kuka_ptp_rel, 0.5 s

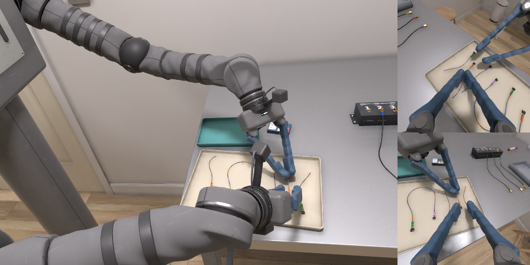R joints 48 32 -45 65 -107 60 -89, 726 -170 46, 44 66 -61, 90 -33 29, 18. L joints 53 -1 -39 48 -142 65 -56, 732 -90 27, 35 -62 -70, -87 -50 0, 0. Camera 663 -581 548, -18 77 -61, 98 10 -15

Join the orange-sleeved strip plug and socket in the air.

R: PTP_REL {A1 -0.37, A2 2.01, A3 -0.07, A4 8.44, A5 -9.62, A6 3.68, A7 29.97}
R: GRIP(26.0)
L: PTP_REL {A1 1.23, A2 1.58, A3 -1.85, A4 4.22, A5 -1.55, A6 3.98, A7 2.81}
L: GRIP(0.1)
